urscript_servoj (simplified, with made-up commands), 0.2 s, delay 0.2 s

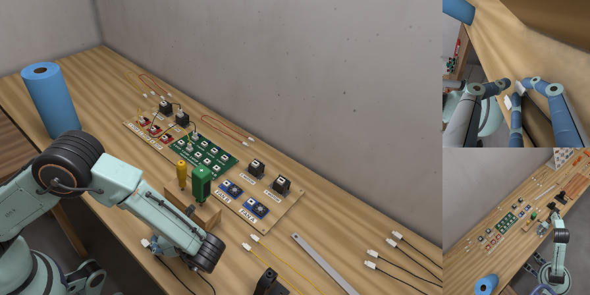R joints 53 34 95 35 93 19, 295 -226 880, -1 80 -61, 1 -61 -80, 23, tips 0 -20 146, 17 10 147, -16 9 147. Torso joints 153. Base. Camera 61 -661 1679, 55 48 -69, 68 -73 4
servoj([0.9235, 0.5968, 1.6610, 0.6066, 1.6319, 0.3251])
rq_move(214)
set_thumb([0.000, -0.020, 0.146])
set_index([0.017, 0.010, 0.147])
set_middle([-0.016, 0.009, 0.147])
set_torso([0.153])
set_base([0.000, 0.000, 0.0000])

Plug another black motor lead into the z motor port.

servoj([0.9232, 0.6028, 1.6616, 0.6069, 1.6263, 0.3210])
rq_move(223)
set_thumb([0.000, -0.013, 0.147])
set_middle([-0.015, 0.009, 0.147])
set_base([0.000, 0.000, -0.0001])
